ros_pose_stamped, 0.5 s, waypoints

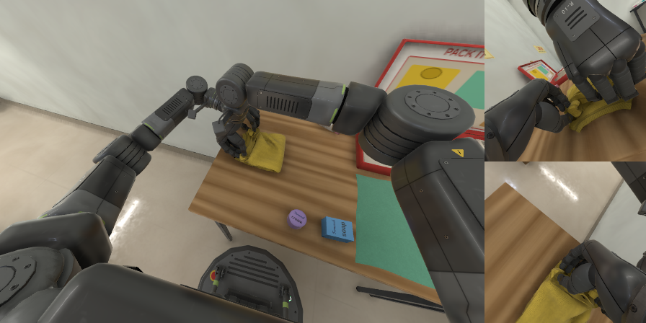R 448 115 35, -4 -49 -87, 7 87 -49, 9, tips 15 36 124, 21 60 125, 4 60 125, -13 60 122, -27 62 109. L 563 106 34, -5 -55 -84, 7 83 -55, 8, tips 15 -37 123, 21 -59 125, 4 -60 125, -12 -60 122, -28 -61 109. Base. Camera 148 21 455, 53 16 -83, 24 -97 -4
right_pose: {position: {x: 0.4477, y: 0.1147, z: 0.0350}, orientation: {x: -0.040, y: -0.966, z: 0.254, w: 0.010}}
right_gripper: {position: 0.0086}
right_thumb: {thumb_x: 0.0152, thumb_y: 0.0364, thumb_z: 0.1235}
right_index: {index_x: 0.0209, index_y: 0.0599, index_z: 0.1249}
right_middle: {middle_x: 0.0041, middle_y: 0.0600, middle_z: 0.1246}
right_ring: {ring_x: -0.0126, ring_y: 0.0604, ring_z: 0.1215}
right_little: {little_x: -0.0272, little_y: 0.0619, little_z: 0.1091}
left_pose: {position: {x: 0.5634, y: 0.1059, z: 0.0344}, orientation: {x: -0.042, y: -0.957, z: 0.286, w: 0.011}}
left_gripper: {position: 0.0083}
left_thumb: {thumb_x: 0.0149, thumb_y: -0.0366, thumb_z: 0.1234}
left_index: {index_x: 0.0207, index_y: -0.0595, index_z: 0.1248}
left_middle: {middle_x: 0.0044, middle_y: -0.0602, middle_z: 0.1245}
left_ring: {ring_x: -0.0122, ring_y: -0.0600, ring_z: 0.1216}
left_little: {little_x: -0.0279, little_y: -0.0611, little_z: 0.1090}
base: {forward: 0.0000, left: 0.0000, turn_left: 0.000}

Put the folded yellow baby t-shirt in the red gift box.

right_pose: {position: {x: 0.4498, y: 0.1386, z: 0.0401}, orientation: {x: -0.040, y: -0.966, z: 0.254, w: 0.010}}
right_gripper: {position: 0.0142}
right_thumb: {thumb_x: 0.0148, thumb_y: 0.0319, thumb_z: 0.1245}
right_index: {index_x: 0.0210, index_y: 0.0618, index_z: 0.1255}
right_middle: {middle_x: 0.0041, middle_y: 0.0621, middle_z: 0.1251}
right_ring: {ring_x: -0.0126, ring_y: 0.0620, ring_z: 0.1215}
right_little: {little_x: -0.0272, little_y: 0.0637, little_z: 0.1093}
left_pose: {position: {x: 0.5661, y: 0.1298, z: 0.0395}, orientation: {x: -0.042, y: -0.957, z: 0.286, w: 0.011}}
left_gripper: {position: 0.0156}
left_thumb: {thumb_x: 0.0148, thumb_y: -0.0314, thumb_z: 0.1239}
left_index: {index_x: 0.0208, index_y: -0.0619, index_z: 0.1256}
left_middle: {middle_x: 0.0043, middle_y: -0.0622, middle_z: 0.1251}
left_ring: {ring_x: -0.0122, ring_y: -0.0617, ring_z: 0.1216}
left_little: {little_x: -0.0278, little_y: -0.0640, little_z: 0.1092}
